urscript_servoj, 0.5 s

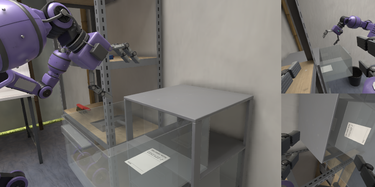R joints -29 73 86 131 87 -64 113, 477 -452 330, 74 1 -68, -68 -1 -74, 128. L joints 76 45 14 108 -58 83 -26, 531 67 451, -12 -99 -7, -99 12 4, 128. Torso joints 256. Camera 160 -967 425, 59 78 -23, 79 -61 -4
servoj([-0.5007, 1.2736, 1.5061, 2.2890, 1.5181, -1.1121, 1.9795]) # right
rq_move(0) # right
servoj([1.3299, 0.7826, 0.2482, 1.8905, -1.0079, 1.4542, -0.4595]) # left
rq_move(0) # left
set_torso([0.256])

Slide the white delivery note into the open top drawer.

halt
